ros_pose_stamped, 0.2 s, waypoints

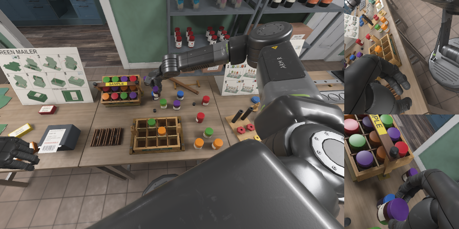R 547 -186 955, 3 0 -100, 97 25 3, 34, tips 15 21 125, 24 70 125, 7 70 126, -10 42 57, -22 41 51. L 334 320 1046, 0 0 -100, 33 94 -1, 10, tips 15 -34 125, 24 -60 125, 6 -59 125, -10 -40 66, -21 -39 59. Base. Head -27 56. Camera 56 -32 1457, 50 -25 -83, -45 -89 0
right_pose: {position: {x: 0.5470, y: -0.1864, z: 0.9550}, orientation: {x: 0.614, y: 0.789, z: 0.007, w: 0.011}}
right_gripper: {position: 0.0338}
right_thumb: {thumb_x: 0.0153, thumb_y: 0.0211, thumb_z: 0.1245}
right_index: {index_x: 0.0236, index_y: 0.0697, index_z: 0.1253}
right_middle: {middle_x: 0.0066, middle_y: 0.0702, middle_z: 0.1256}
right_ring: {ring_x: -0.0103, ring_y: 0.0415, ring_z: 0.0569}
right_little: {little_x: -0.0216, little_y: 0.0409, little_z: 0.0513}
left_pose: {position: {x: 0.3340, y: 0.3197, z: 1.0465}, orientation: {x: -0.169, y: -0.986, z: 0.003, w: 0.001}}
left_gripper: {position: 0.0104}
left_thumb: {thumb_x: 0.0150, thumb_y: -0.0338, thumb_z: 0.1246}
left_index: {index_x: 0.0240, index_y: -0.0595, index_z: 0.1250}
left_middle: {middle_x: 0.0061, middle_y: -0.0590, middle_z: 0.1253}
left_ring: {ring_x: -0.0099, ring_y: -0.0404, ring_z: 0.0659}
left_little: {little_x: -0.0215, little_y: -0.0392, little_z: 0.0594}
base: {forward: 0.0000, left: 0.0000, turn_left: 0.000}
head: {pan: -0.472, tilt: 0.977}

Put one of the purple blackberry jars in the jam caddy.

right_pose: {position: {x: 0.4919, y: -0.1530, z: 0.9559}, orientation: {x: 0.381, y: 0.924, z: 0.010, w: 0.005}}
right_gripper: {position: 0.0197}
right_thumb: {thumb_x: 0.0163, thumb_y: 0.0400, thumb_z: 0.1205}
right_index: {index_x: 0.0225, index_y: 0.0613, index_z: 0.1232}
right_middle: {middle_x: 0.0064, middle_y: 0.0604, middle_z: 0.1226}
right_ring: {ring_x: -0.0097, ring_y: 0.0409, ring_z: 0.0576}
right_little: {little_x: -0.0215, little_y: 0.0418, little_z: 0.0504}
left_pose: {position: {x: 0.3338, y: 0.3204, z: 1.0473}, orientation: {x: -0.169, y: -0.986, z: 0.002, w: 0.000}}
left_gripper: {position: 0.0102}
left_thumb: {thumb_x: 0.0150, thumb_y: -0.0347, thumb_z: 0.1245}
left_middle: {middle_x: 0.0071, middle_y: -0.0588, middle_z: 0.1254}
left_ring: {ring_x: -0.0100, ring_y: -0.0403, ring_z: 0.0649}
left_little: {little_x: -0.0213, little_y: -0.0392, little_z: 0.0593}
base: {forward: -0.0006, left: 0.0000, turn_left: 0.000}
head: {pan: -0.464, tilt: 0.965}
